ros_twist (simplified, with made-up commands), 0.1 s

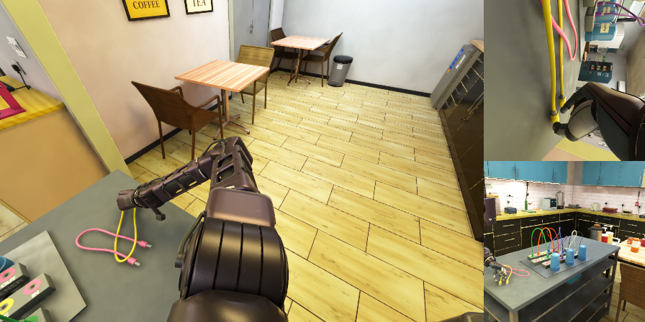R 478 -487 22, 34 -66 -66, 89 46 0, 9, tips 13 24 104, 13 55 105, 5 37 62, -9 34 55, -17 33 50. Base. Head -86 41. Camera 56 -87 593, 5 -75 -66, -100 -7 0

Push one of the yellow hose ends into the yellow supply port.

twist: {linear: {x: 0.002, y: 0.004, z: -0.033}, angular: {x: 0.00, y: 0.00, z: 0.00}}
gripper: {position: 0.013}
thumb: {thumb_x: 0.000, thumb_y: 0.000, thumb_z: 0.000}
index: {index_x: 0.000, index_y: 0.000, index_z: 0.000}
middle: {middle_x: 0.000, middle_y: 0.000, middle_z: 0.000}
ring: {ring_x: 0.000, ring_y: 0.000, ring_z: 0.000}
little: {little_x: 0.000, little_y: 0.000, little_z: 0.000}
cmd_vel: {linear: {x: 0.000, y: 0.000}, angular: {z: 0.00}}
head: {pan: 0.00, tilt: 0.00}
